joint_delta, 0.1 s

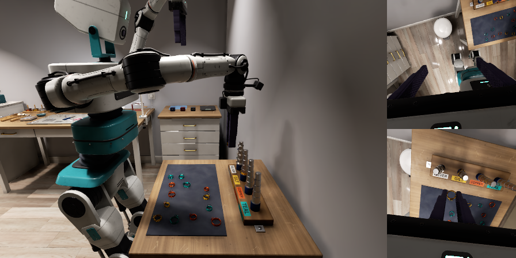R joints 102 18 -97 66 102 -92 38, 558 -112 155, -1 0 -100, 16 -99 0, 23. L joints 168 20 -130 70 155 -115 38, 340 180 514, 0 0 -100, 0 -100 0, 128. Torso joints 361. Base. Camera 511 -769 420, -12 94 -31, 99 12 -2

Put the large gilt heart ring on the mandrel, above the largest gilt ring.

R489460503368487489439477 B500500500
